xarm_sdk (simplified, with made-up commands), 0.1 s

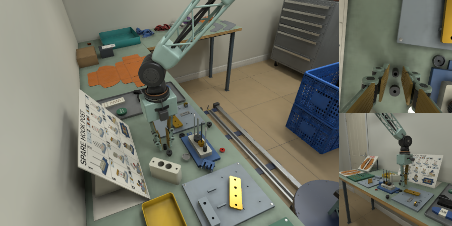R 855 -405 25, -1 0 -100, -100 0 1, 29. Base. Camera 998 182 647, -23 -76 -61, -93 35 -8
arm.set_servo_cartesian([855.2, -405.4, 25.2, 179.7, 0.1, -89.8])
arm.set_gripper_position(141)
base.move(0.0, 0.0, 0.0)

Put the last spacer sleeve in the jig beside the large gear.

arm.set_servo_cartesian([855.2, -405.5, 20.6, 179.9, 0.0, -89.8])
base.move(0.1, 0.1, 0.0)
